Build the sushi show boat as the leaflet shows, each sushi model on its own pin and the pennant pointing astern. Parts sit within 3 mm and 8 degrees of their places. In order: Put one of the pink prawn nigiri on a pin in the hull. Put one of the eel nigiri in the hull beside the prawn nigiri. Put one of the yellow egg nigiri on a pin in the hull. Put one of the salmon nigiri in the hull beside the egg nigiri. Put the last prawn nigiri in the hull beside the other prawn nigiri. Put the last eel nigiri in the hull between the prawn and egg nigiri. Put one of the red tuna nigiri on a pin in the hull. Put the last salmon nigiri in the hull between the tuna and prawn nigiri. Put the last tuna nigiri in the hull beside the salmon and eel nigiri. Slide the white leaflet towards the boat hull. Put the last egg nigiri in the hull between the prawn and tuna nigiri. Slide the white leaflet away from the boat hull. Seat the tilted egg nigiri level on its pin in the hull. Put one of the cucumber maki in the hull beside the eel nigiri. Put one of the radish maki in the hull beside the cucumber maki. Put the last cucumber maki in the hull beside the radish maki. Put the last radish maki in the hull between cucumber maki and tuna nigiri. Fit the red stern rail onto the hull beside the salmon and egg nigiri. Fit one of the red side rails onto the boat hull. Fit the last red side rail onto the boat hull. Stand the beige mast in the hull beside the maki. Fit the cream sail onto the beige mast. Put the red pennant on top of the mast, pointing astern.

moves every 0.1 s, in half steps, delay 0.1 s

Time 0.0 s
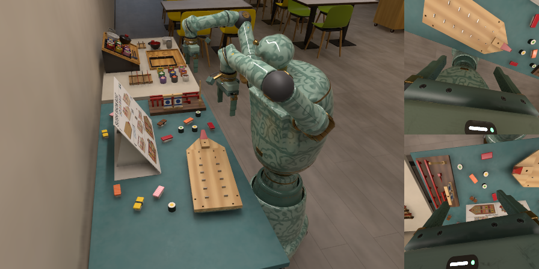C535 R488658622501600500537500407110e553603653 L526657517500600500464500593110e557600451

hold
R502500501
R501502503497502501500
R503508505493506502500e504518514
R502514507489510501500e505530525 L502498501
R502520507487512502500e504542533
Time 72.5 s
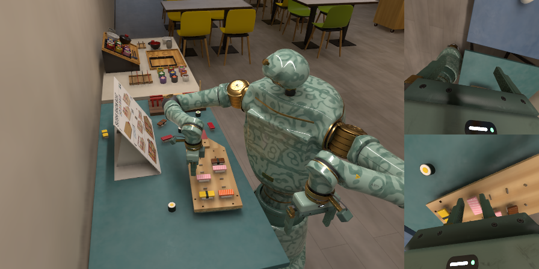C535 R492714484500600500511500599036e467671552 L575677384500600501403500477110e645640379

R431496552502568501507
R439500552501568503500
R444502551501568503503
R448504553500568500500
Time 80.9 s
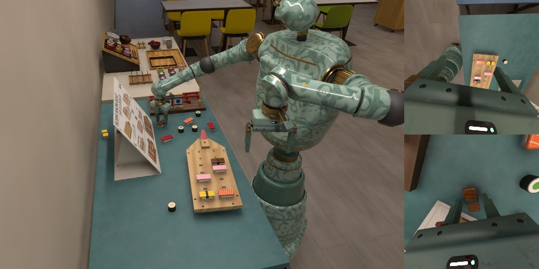C535 R445739610500600500587500450046e510656629 L550642427501600501400501502110e621596413

R500508500
hold
hold
R500498500500500500478
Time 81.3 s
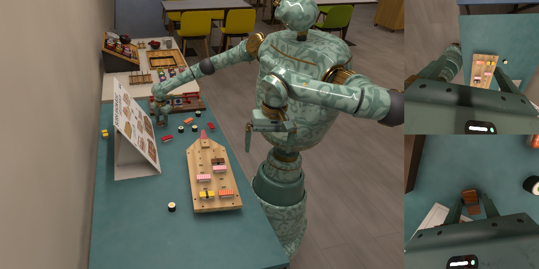C535 R444740610500600500587500451046e510656628 L550642427500600500400500502110e621596413

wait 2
R501500503
hold
R502500501500500500494
hold
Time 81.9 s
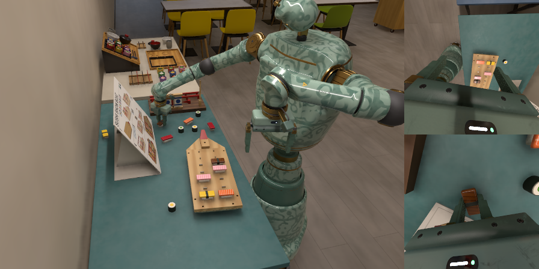C535 R445740610500600500587500451028e510656628 L550642427500600500400500502110e621596413

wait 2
R502476494500502500500
R507454483500504500500
R518438455500506500500
R534436425499510497500
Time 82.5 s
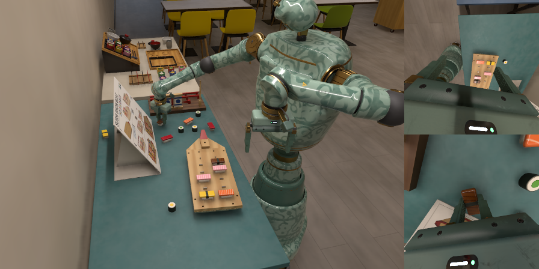C535 R446733608499600500586501449028e511653633 L550642427501600500400501502110e621596413

R543440404499512497500
R546450395499516497500
R548458387499518497500
R551466386500520500500
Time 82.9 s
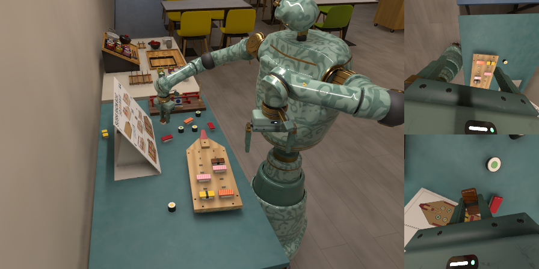C535 R455722588500600500580500440028e509651633 L550642427501600500400501502110e621596413

R550470388500522500500
R549474385499524497500
R549476385499524497500
R550478388500524500500
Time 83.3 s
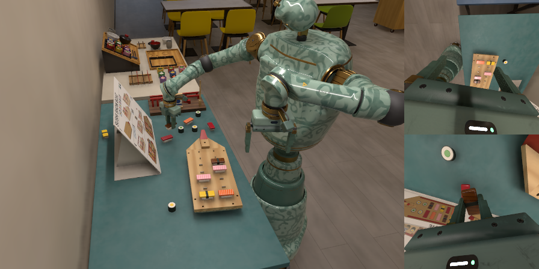C535 R465715564500600500570500428028e505654623 L550642427501600500400501502110e621596413

R550482388500526500500
R550484388498526499500
R551486386498526499500
R551486386498526499500
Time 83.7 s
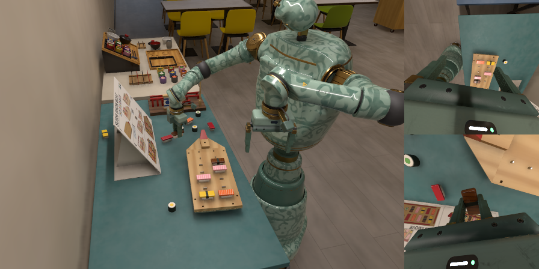C535 R476712541499600500555500417028e501656607 L550642427501600500400501502110e621596413

R551488386501526498500
R551492386500526500500
R551494386500524500500
R550496388498524499500
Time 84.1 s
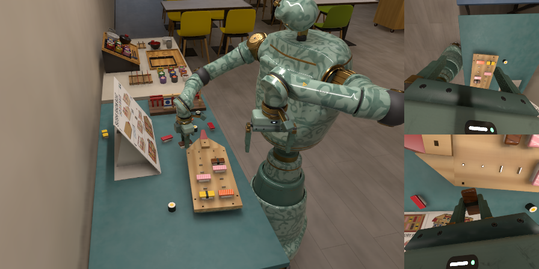C535 R486710517500600501539501408028e500657586 L550642427501600500400501502110e621596413

R551498386498522499500
R551502386499520502500
R551508386499518502500
R550516390497518501500
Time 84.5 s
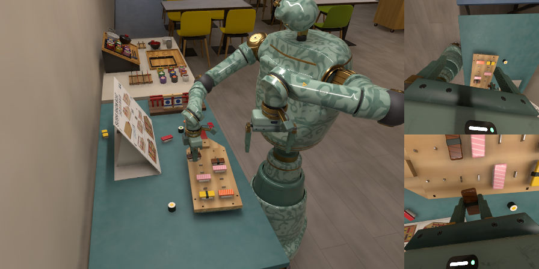C535 R496709496500600501526501403028e504656569 L550642427501600500400501502110e621596413

R548528396497514501500
R542538408497510501500
R528544439497506501500
R511542472497504501500
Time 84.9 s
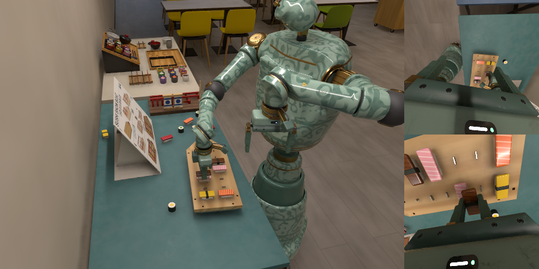C535 R506715474500600501515501401028e517654546 L550642427501600500400501502110e621596413

R502528494
hold
hold
hold
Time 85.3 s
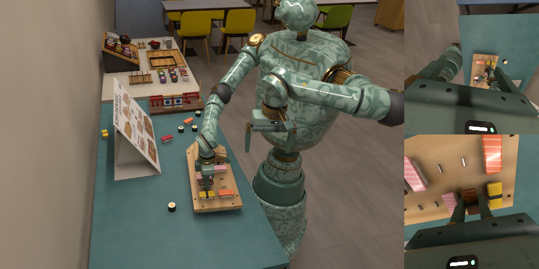C535 R508720470500600500514500401028e522654541 L550642427501600500400501502110e621596413

R500500500
R497500497
R495502496
R497506497
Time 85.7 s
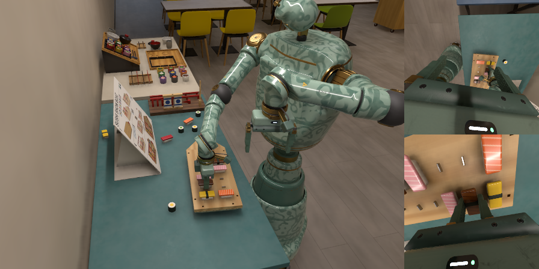C535 R507721470500600500514500401028e522654541 L550642427501600501400500502110e621596413

R501508498
R500510500
R499510502
R499510502
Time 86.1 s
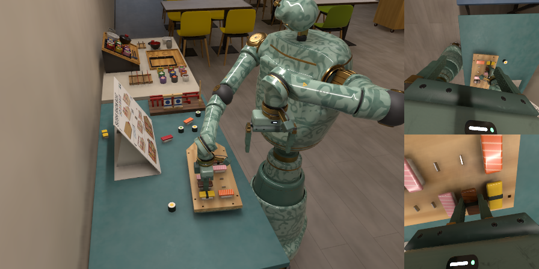C535 R507723470500600500514500401028e524653539 L550642427500600501400500502110e621596413

R499510502
hold
R500504500
hold
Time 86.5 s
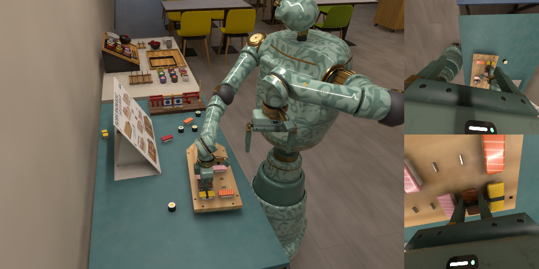C535 R507724470500600500514500401028e525654539 L550642427500600500400500502110e621596413

hold
R500502500500500500510
R500496500500500500508
R500476500
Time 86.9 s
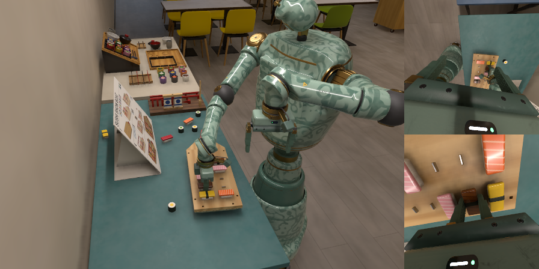C535 R507724470499600500514500401036e525653539 L550642427501600501400501502110e621596413

R496452505
R480444538498498499500
R462450574499494497500
R449466601501492498500
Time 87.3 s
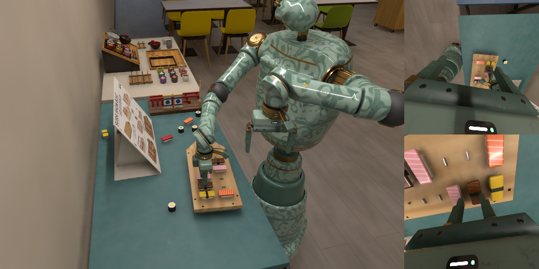C535 R503714477499600499516499401036e515655550 L550642427500600501400500502110e621596413

R444480610503490499505
R443492614503488499500
R443496614501486498500
R443498614501486498500
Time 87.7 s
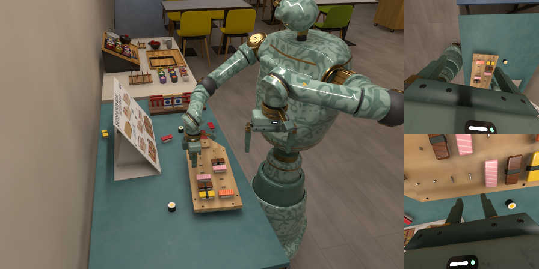C535 R491711499499600499524499403041e504658572 L550642427500600501400500502110e621596413

R442502616502484501505
R440504615502484501500
R441508613501484498500
R443510612501484498500
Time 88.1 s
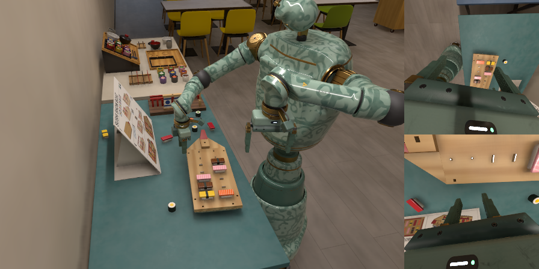C535 R479712520499600500533500406046e501658589 L550642427500600501400500502110e621596413

R443512614500482500500
R444514610500484500500
R443518612502486501500
R442524610502488501500
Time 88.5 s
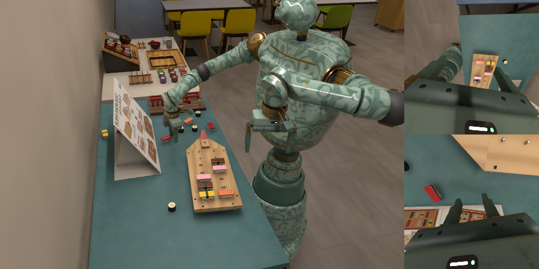C535 R467715544500600499544499410046e501656607 L550642427500600501400500502110e621596413

R442530610502488501500
R448540603500488500500
R454550592499490502500
R470554562
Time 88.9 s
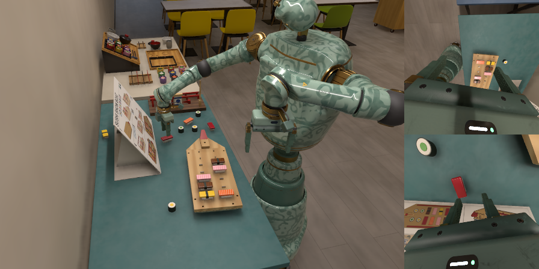C535 R455723565501600500552499415046e504655618 L550642427500600501400500502110e621596413

R486548531502498501500
R496528507
R500510500
hold
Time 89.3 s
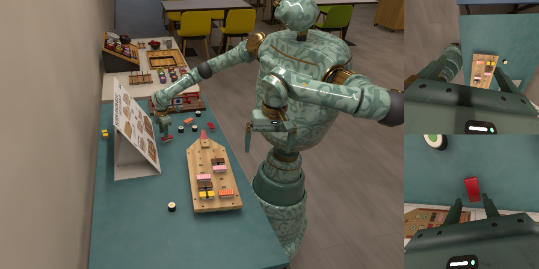C535 R452731571501600500553500415046e505658618 L550642427500600501400500502110e621596413

hold
R508490501
R516486501499502502500
R520494504
R518504504500502500500
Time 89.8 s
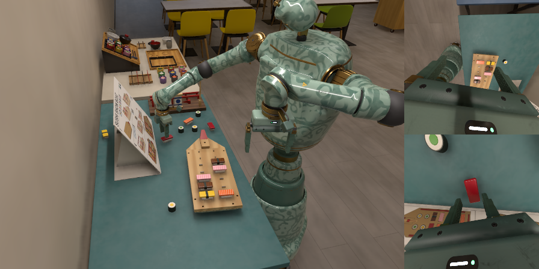C535 R454730572500600500553500415046e506657620 L550642427501600501400501502110e621596413

R510506501
hold
hold
hold
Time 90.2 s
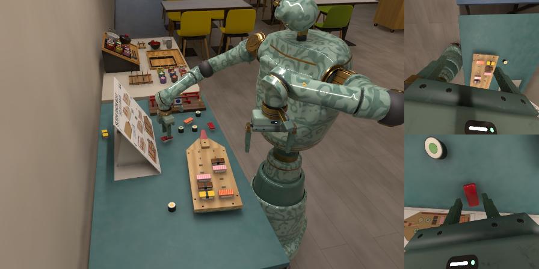C535 R456731572500600500552500415046e507657622 L550642427501600501400501502110e621596413

R500522500
R499542502
R502544501
R502528501
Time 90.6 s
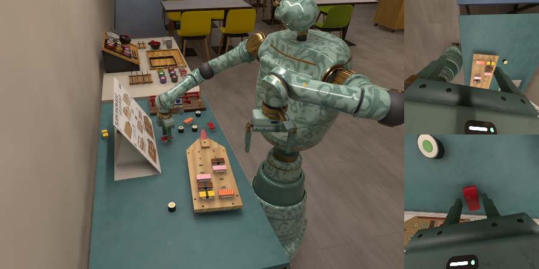C535 R456736572500600500552500415046e507659620 L550642427501600500400500502110e621596413

R502514501
hold
hold
R500500500500500500478
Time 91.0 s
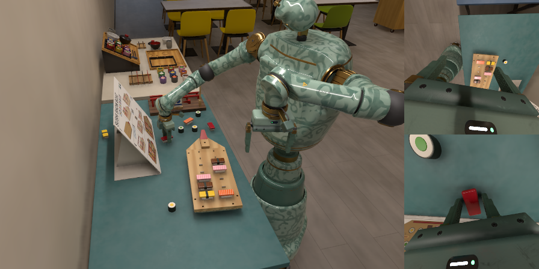C535 R456739572500600500552500415046e508661618 L550642427500600500400500502110e621596413

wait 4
R502498501500500500494
hold
hold
hold
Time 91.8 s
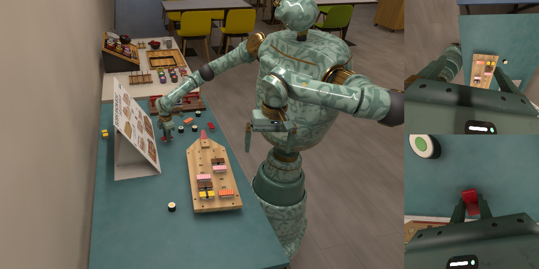C535 R456739572500600500552500415028e508661618 L550642427501600501400500502110e621596413

R501478498500502500500
R505454491
R520434471500506500500
R535426448500510500500
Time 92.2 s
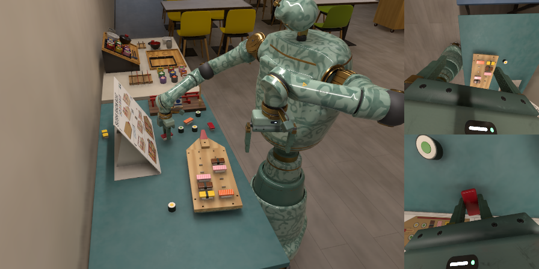C535 R458731569500600500550500413028e507658621 L550642427501600500400501502110e621596413

R547430431500512500500
R558442418501514498500
R562456411499516497500
R566464405499518497500
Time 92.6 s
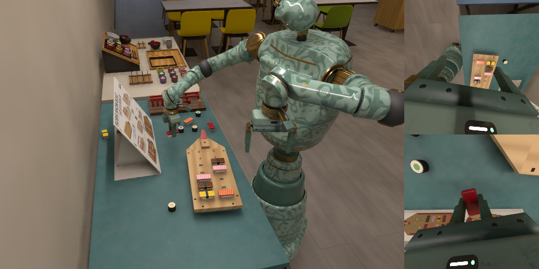C535 R467719556499600500542500409028e505656620 L550642427501600500400501502110e621596413

R566472403501520498500
R566476403500520500500
R566482403500518500500
R568488404501518498500
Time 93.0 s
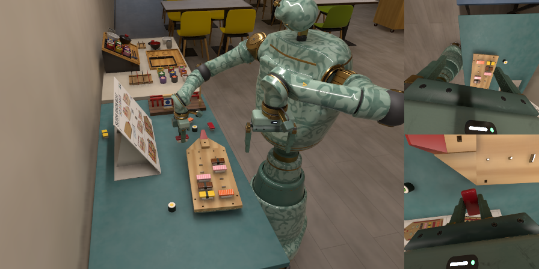C535 R481714536499600500529500404028e502657609 L550642427501600500400501502110e621596413

R568496406501518498500
R566502405498516499500
R562510411497512501500
R556518421499510502500
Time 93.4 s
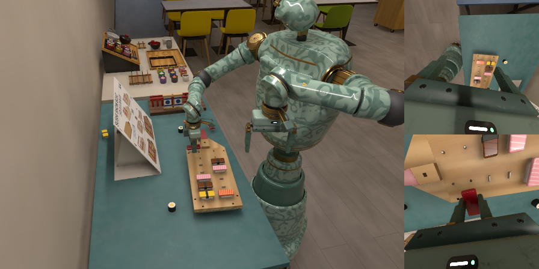C535 R495713516500600500518500402028e502659592 L550642427501600500400501502110e621596413

R540530448500506500500e525524449
R521534473
R506522494
hold
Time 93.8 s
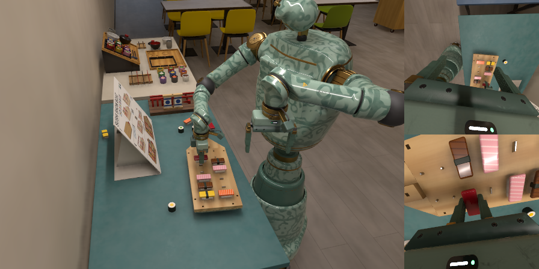C535 R502719507500600500514500401028e506663580 L550642427501600500400500502110e621596413

hold
hold
R500500500
R500502500
R502504501
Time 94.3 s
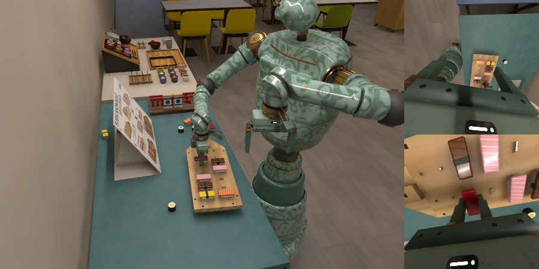C535 R502720507500600500514500401028e506664580 L550642427501600501400500502110e621596413

R502506501
R499508502
R499510502
R500510500
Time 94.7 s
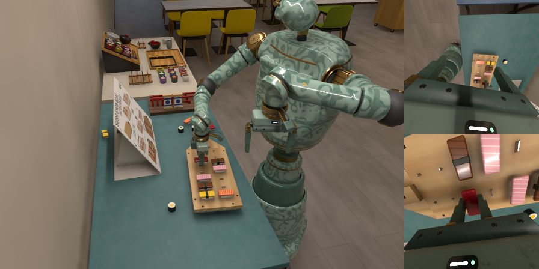C535 R502722507500600500514500401028e507665580 L550642427501600501400500502110e621596413

R502510501
R502510501
R502510501
R500510500
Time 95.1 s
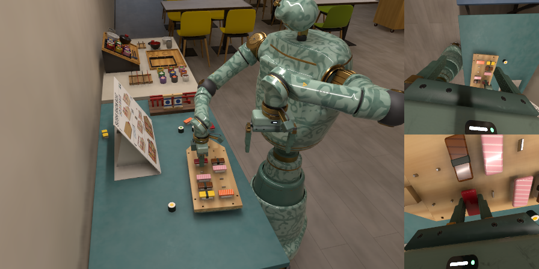C535 R502724507500600500514500401028e508666580 L550642427500600501400500502110e621596413

hold
hold
hold
R502500501500500500510
R502500501500500500508
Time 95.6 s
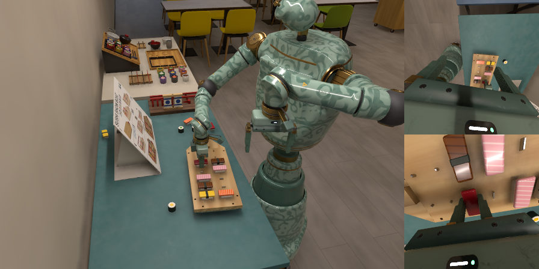C535 R502725507500600500514500401028e508666580 L550642427501600501400500502110e621596413

hold
hold
R500486500
R500464500
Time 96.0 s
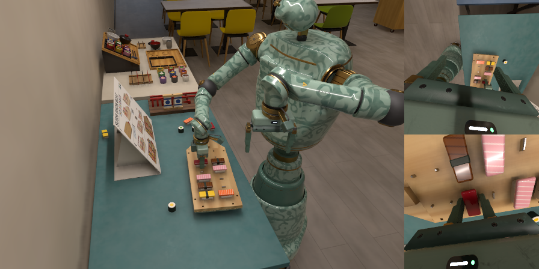C535 R502725507500600500514500401036e508666580 L550642427501600501400500502110e621596413

R495448522500498500500
R490446560500494500500
R483456593500488500503
R481472614500484500500
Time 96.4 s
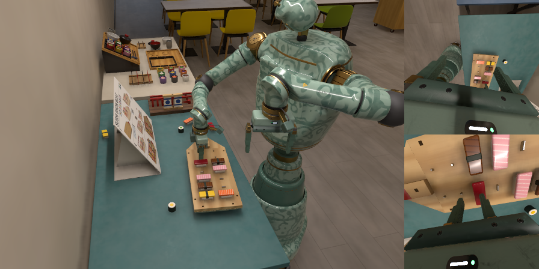C535 R501715514499600500517500401036e504662586 L550642427500600501400500502110e621596413

R478484623501482498500
R478492623501480498500e509484618
R478496623503476499504e520482615
R479500626502474501500
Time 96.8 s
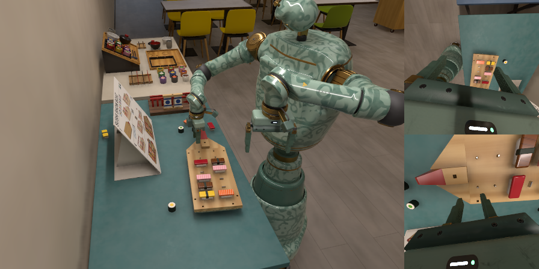C535 R495712543500600499533500406043e504657616 L550642427501600501400501502110e621596413

R478502623500474500503
R478504623500472500500
R478506623502472501500
R478510621502472501500
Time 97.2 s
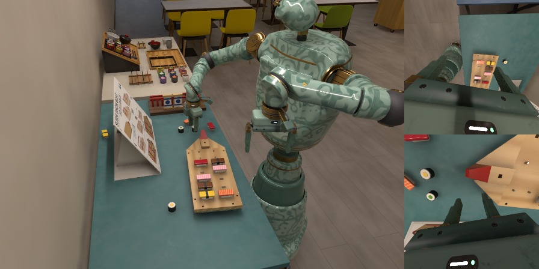C535 R491713565500600499549499413046e509650633 L550642427500600501400500502110e621596413

R478512621502472501500
R478514621500474500500
R477520621500476500500
R477524619502478501500
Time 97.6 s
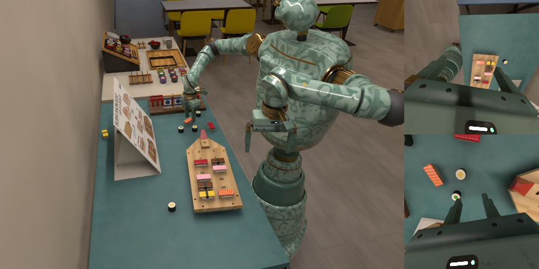C535 R486717593500600499566500425046e520634653 L550642427500600501400500502110e621596413

R479532613502480501500
R481544607502484501500
R485550581500488500500
R491550548500492500500
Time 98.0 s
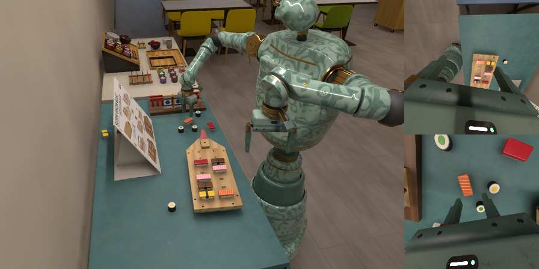C535 R482725613500600500574500432046e523627656 L550642427500600501400500502110e621596413

R498538520
R501518504
hold
hold
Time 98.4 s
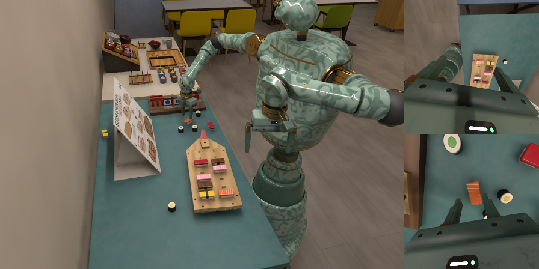C535 R481731617500600500575500434046e523630656 L550642427500600501400500502110e621596413

R500500500
hold
R506508500499498502500
R517524499499496502500
R519536500500496500500
